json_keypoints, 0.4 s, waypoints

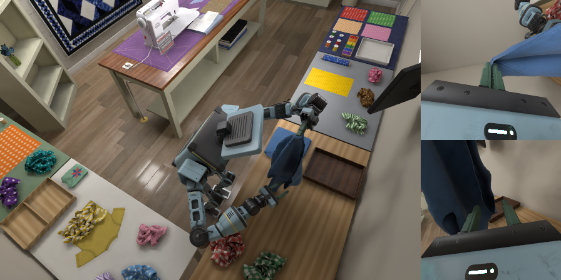R 540 -88 332, 52 86 -3, 86 -52 1, 47. L 512 46 650, -8 -99 -14, 36 10 -93, 3. Base. Camera 532 -683 1576, -34 46 -82, 87 49 -8
{"right": {"points": [477.9, -190.6, 335.9, 511.0, -70.5, 332.0, 568.7, -105.3, 332.5]}, "left": {"points": [521.4, 164.6, 666.0, 516.4, 47.3, 638.9, 508.2, 44.9, 660.3]}, "base": [0.0, 0.0, 0.000]}

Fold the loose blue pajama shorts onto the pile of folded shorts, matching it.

{"right": {"points": [489.5, -173.4, 334.9, 522.8, -53.4, 331.0, 580.5, -88.3, 331.4]}, "left": {"points": [521.4, 164.8, 665.9, 515.8, 47.3, 640.6, 508.7, 45.3, 659.2]}, "base": [0.1, 0.0, 0.000]}
